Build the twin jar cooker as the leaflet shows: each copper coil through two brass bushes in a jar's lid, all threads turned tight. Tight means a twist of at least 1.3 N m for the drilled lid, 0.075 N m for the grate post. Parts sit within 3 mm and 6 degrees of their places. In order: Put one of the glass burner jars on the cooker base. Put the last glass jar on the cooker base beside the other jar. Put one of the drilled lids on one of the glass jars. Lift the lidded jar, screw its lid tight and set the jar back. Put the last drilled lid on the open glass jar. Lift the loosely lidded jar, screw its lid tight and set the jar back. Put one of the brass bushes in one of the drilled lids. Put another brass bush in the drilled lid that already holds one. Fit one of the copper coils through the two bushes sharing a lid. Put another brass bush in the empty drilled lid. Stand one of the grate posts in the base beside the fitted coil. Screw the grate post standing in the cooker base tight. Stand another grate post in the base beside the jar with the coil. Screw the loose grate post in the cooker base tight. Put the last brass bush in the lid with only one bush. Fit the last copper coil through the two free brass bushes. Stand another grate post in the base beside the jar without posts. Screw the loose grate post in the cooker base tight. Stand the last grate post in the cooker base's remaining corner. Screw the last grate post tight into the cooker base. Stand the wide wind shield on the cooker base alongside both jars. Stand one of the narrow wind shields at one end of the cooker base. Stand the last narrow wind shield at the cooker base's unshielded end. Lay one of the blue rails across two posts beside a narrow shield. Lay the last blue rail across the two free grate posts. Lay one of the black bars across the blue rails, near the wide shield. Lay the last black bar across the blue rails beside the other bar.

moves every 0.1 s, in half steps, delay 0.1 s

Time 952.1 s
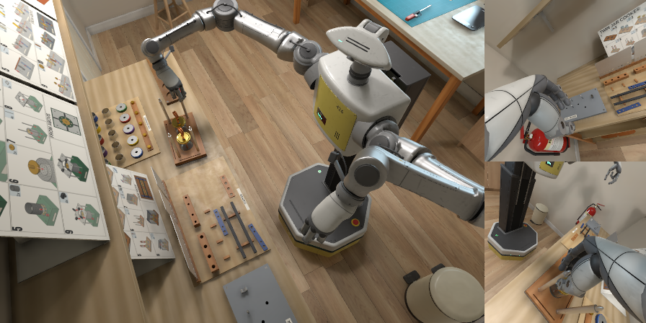C558 R405757499500600500557500418013t516535634i525565635m506564635r489543571e467691545 L529702320500600500577500564035t514475634i526423636m507423635r489457571e633669306

R503496500500506500500t500503500i500496500m500495500
R503498500500506500500t501505500i500496500m500495500
R503498500500508500500t501503500i500496500m500498500
R503498500500508500500t500500499i500495500m500501500
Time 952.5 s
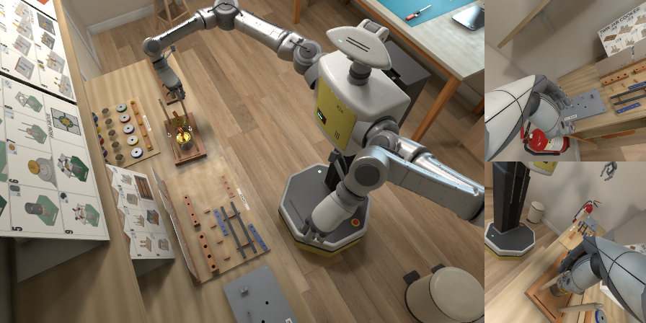C558 R405757499500600500554500416007t516537635i526561635m506560636r489543571e468691546 L530702320500600500577500564035t514475634i526423636m507423635r489457571e633669306

R503498500500508500500t501505498i500499499m500497498
R503500500500510500500t501511497i499498499m500494498r500500498
R501498501501542501500t501513497i499498499m500494498r500500497e526482525
R503498500501582501500t501511497i499496499r500500497
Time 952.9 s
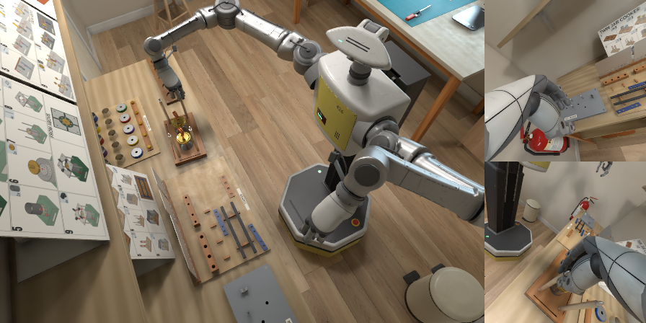C558 R405757499500600500549500413005t516538634i526559635m506559635r489543571e469691547 L529702320500600500577500564035t514475634i526423636m507423635r489457571e633669306

R504498501499606501500t501512497i499495498r500500497
R506498502499612502500t501513496i498494497m500494497r500500497
R504498501499606501500t501514495i498493497r500500497
R503498500499592501500t501513495m499493496r500501497
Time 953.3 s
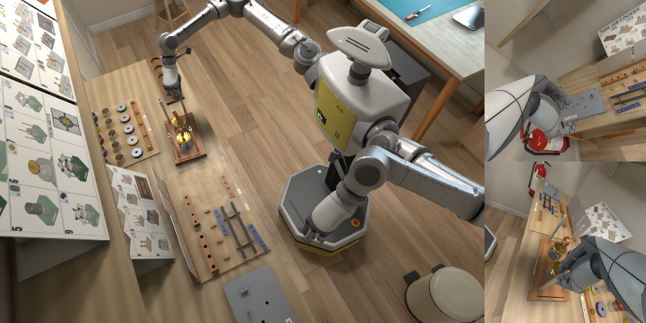C558 R405757499501600502475502403004t517540634i526560635m507559636r489543566e485684561 L530702320500600500577500564035t514475634i526423636m507423635r489457571e633670306

R503498500497584503500t501513495r500501497
R503498500499580504500t501513496r500501497
R504498498500578503500t501513496
R503498497500580503500t501513496i498492497m501495498r500501498
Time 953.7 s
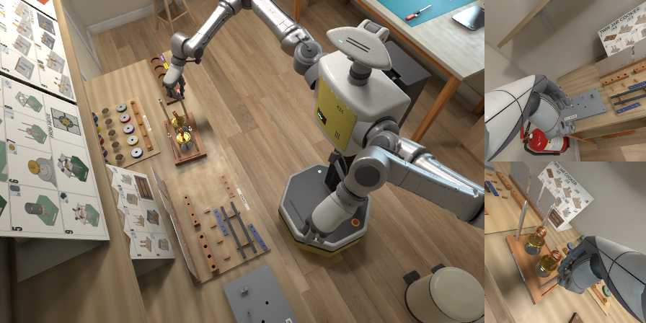C558 R405757500501600501430502429002t517540634i526560635m506557634r489544562e491683566 L530702320500600500577500564035t514475634i526423636m507423635r489457571e633670305

R503498497500588503500t501512496e496502499
R503498497500596503500t501512496r500502499
R501498499500602503500t501513496
R501498499500610503500t501513496e442506457
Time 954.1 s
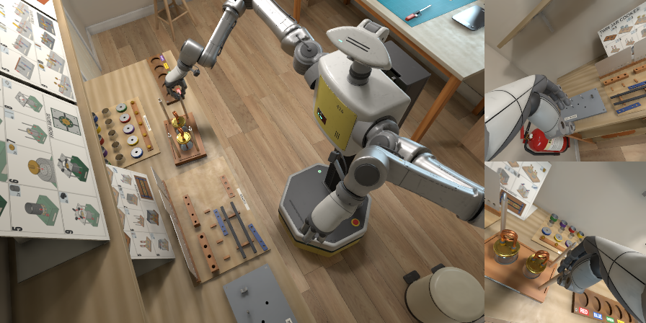C558 R405757499501600500402501482003t517540634i526560635m507557635r489546560e491683566 L530702320500600500577500564035t514475634i526423636m507423635r489457571e633670305

R500498497501614501500t501513496
R500498497503614500500t501513496m499496498
R501498499501614499500t501513495
R500496500501612499500t501514495e427502417
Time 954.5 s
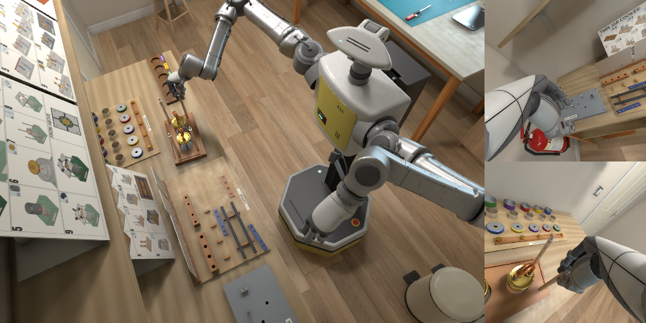C558 R405757499500600499424501565003t517540634i526560635m506557635r489547560e475685552 L530702320500600500577500564035t514475634i526423636m507423635r489457571e633670305

R500496500504578498500t501514495 Le497506495
R503496500504534498500t501514495
Rt501514496
R503496503501502499500t501513496m500494498
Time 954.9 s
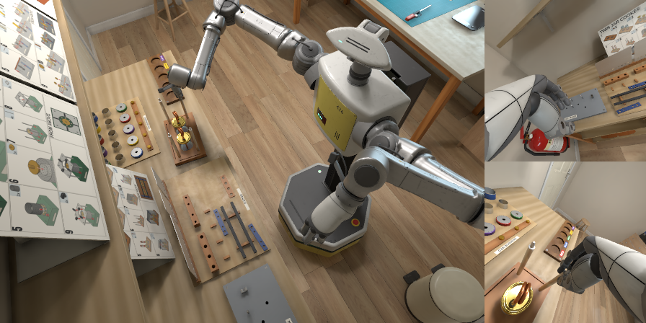C558 R405757499500600499460500592003t517540634i526559635m506558635r489547560e469685545 L529702320500600500577500564035t514475634i526423636m507423635r489457571e633670305

Rt500513496
Rt500511496i499494498m500495498
R501498501500498500500t500505499i499498499m500498499
R501498501500492500500t500499500i499500500m500500499
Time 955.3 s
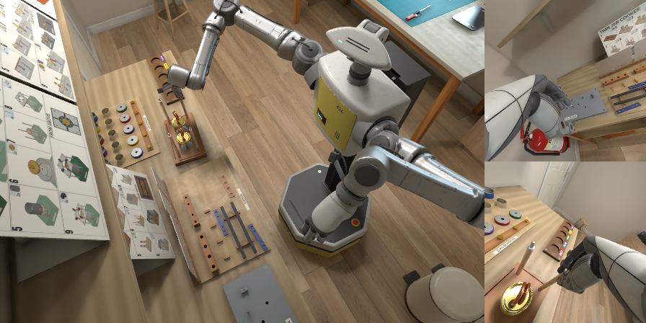C558 R405757499500600500460500592003t517539634i526559635m506558635r489547560e468685544 L530702320500600500577500564035t514475634i526423636m507423635r489457571e633670305

R501498501500462500500i500501500m500501500
R501498501500424500500i500501500m500501500
R503498503499402501500t500500499i500501500m500502500
R503498503499396501500t500498500i500502500m500503500
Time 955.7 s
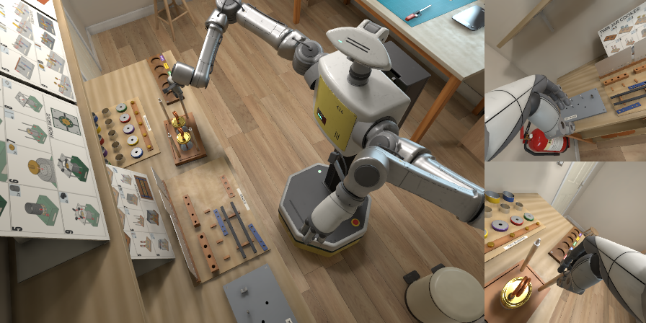C558 R405757499501600500438500578007t516537635i526561635m506560635r489547560e472685550 L529702320500600500577500564035t514475634i526423636m507423635r489457571e633670305

R503498503497394500500t499495500i500505500m500508500r500499502
R503498500497394500500t499495500i500505500r500498506
R503498500497394500500t500498500i500504500r500497507
R503498500497394500500i500502500r500498507
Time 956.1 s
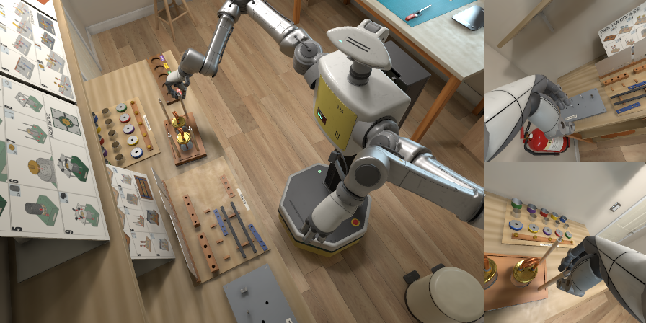C558 R405757499501600501400501507018t516533634i526566635m506567635r489545565e488684564 L530702320500600500577500564035t514475634i526423636m507423635r489457571e633670305

R501496501496402502500m501500500r500499505e531486517
R500496503496412502500
R500496503497420500500
R501498501499422499500
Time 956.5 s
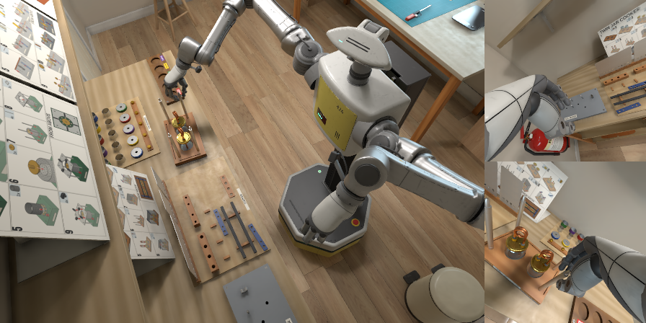C558 R405757499500600501418501443018t516533634i526567635m507568635r489543571e492682566 L530702320500600500577500564035t514475634i526423636m507423635r489457571e632670305

R501498499497422500500
R501496499499416499500
R503496497499406499500
R504496496499398499500
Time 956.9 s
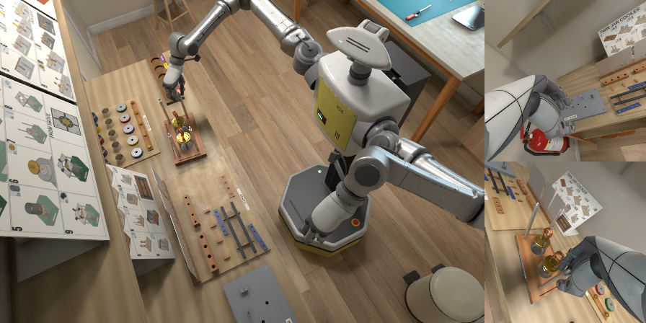C558 R405757500500600501454501411018t516533634i526567635m507568635r489543571e488682563 L530702320500600500577500564035t514475634i526423636m507423635r489457571e632670305

R504496496499394499500
R503496497500394497500
R503498497500394497500
R503498497501418496500
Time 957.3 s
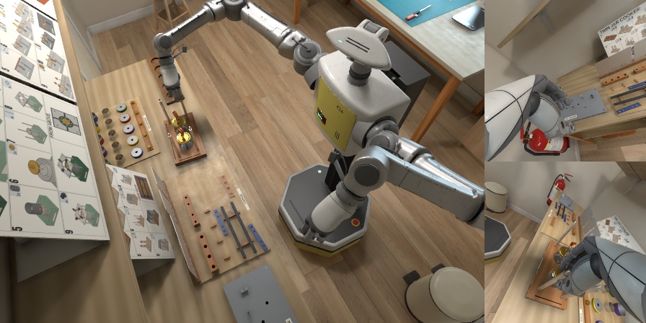C558 R405757499498600500534500406018t516533634i526567635m507568635r489543571e471690549 L529702320500600500577500564035t514475634i526423636m507423635r489457571e632670305

R504498498501456496500
hold
hold
hold
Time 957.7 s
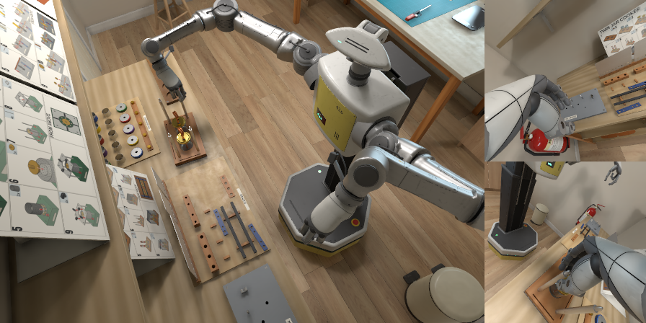C558 R405757499500600499559500420018t516533634i526567635m507568635r489543571e467692545 L529702320500600500577500564035t514475634i526423636m507423635r489457571e633670305

R501498499501502501500t501504500i500497500m500496500
R501500499501506501500t501505500i500496500m500495500
R503498500500508500500t501505500i500495500m500495500
R504498501500508500500t501505500i500495500m500495500
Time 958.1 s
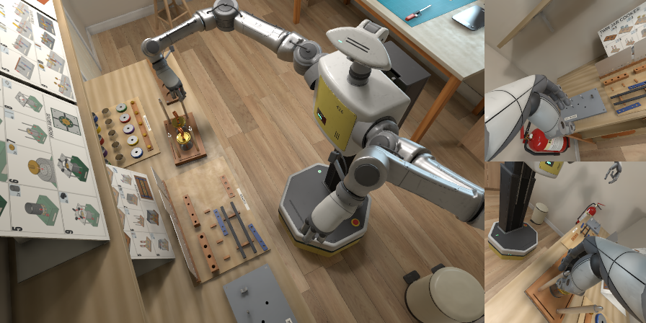C558 R405757499500600500558500419012t516536634i526565635m507564635r489543571e467692545 L529702320500600500577500564035t514475634i526423636m507423635r489457571e633670305

R503498500500508500500t500499500i500495500m500495500
R503498500500506500500t500499500i500495500m500494500
R503498500500506500500i500495500m500500499
R501498501500508500500t501508498i499498499m499497498
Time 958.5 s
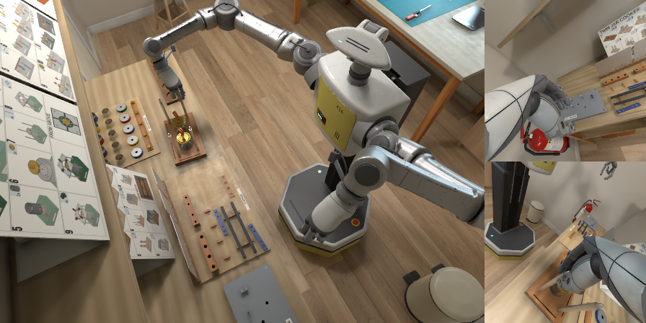C558 R405757499500600500554500416007t516536635i526559636m507560636r489543571e468691546 L530702320500600500577500564035t514475634i526423636m507423635r489457571e633670305

R501498501500508500500t502518494i498496497m499493496r500500498
R503498503500506500500t502520493i498494497m499491496r500500497
R503498500500504500500t502518494i498492497r500500497
Rt501517494r500500497
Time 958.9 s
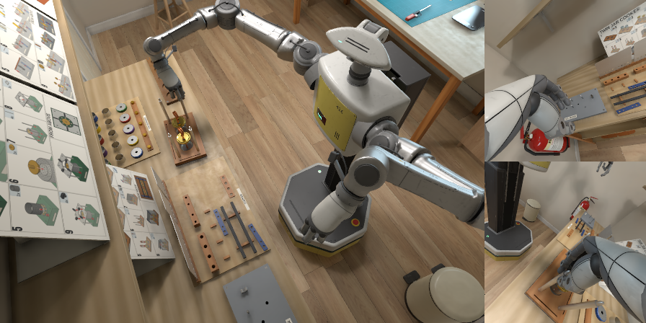C558 R405757499500600500549500413003t517539634i526559635m506559635r489544568e469691547 L529702320500600500577500564035t514475634i526423636m507423635r489457571e633670305

Rt501516495r500500497
Rt501517495r500500497
R503498500499504501500t501517494m500493497r500501497
R503498500499528501500t501517494r500501497
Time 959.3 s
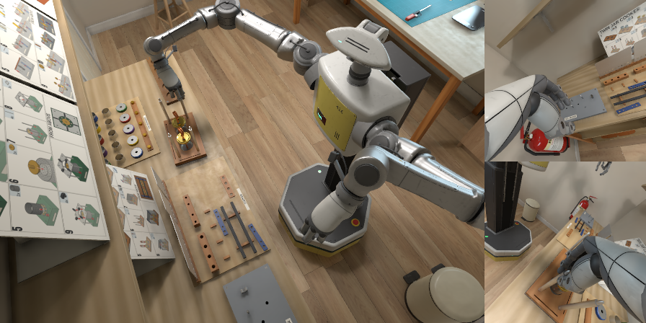C558 R405757499500600500548500413003t517539634i525559635m506558635r489544565e469691548 L529702320500600500577500564035t514475634i526423636m507423635r489457571e633670305

R504498501500552500500t501516494r500501497e532480533
R504498501500566500500t501518493i498491496m499492496r500501498
R503498500500568500500t501520492i498491496m499490495
R503498500499570501500t501522491i498490496m499489494r500502499
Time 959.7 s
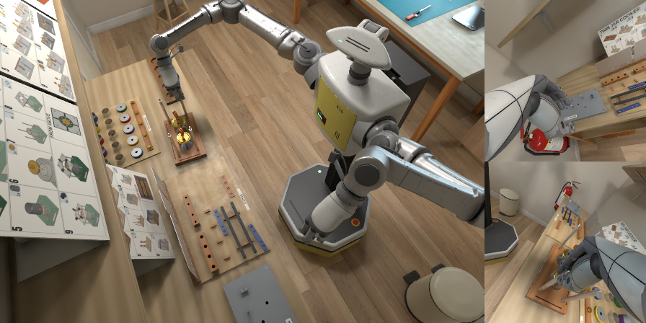C558 R405757499500600501515501401002t517540634i526557635m506559635r489545561e477687555 L530702320500600500577500564035t514475634i526423636m507423635r489457571e633669305

R501496499499566501500t501523491m500488494
R503496497499542501500t502523491
Rt502523491
R503496497499504501500t502520492i497492497
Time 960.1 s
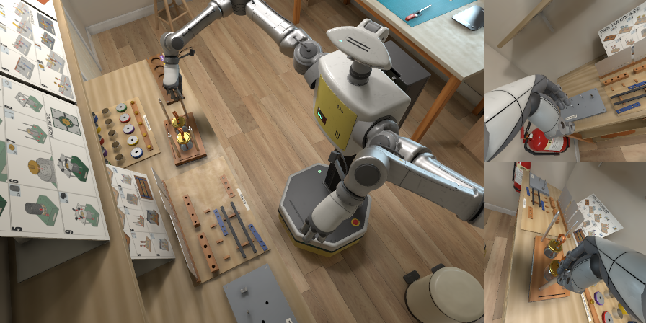C558 R405757499500600500478500402001t517541634i526556635m507560636r489547560e483685561 L530702320500600500577500564035t514475634i526423636m507423635r489457571e633670305

Rt502523490i497492496m499487493
Rt503523490
R501496499500504500500t503523490
R501496499501526499500t503523491
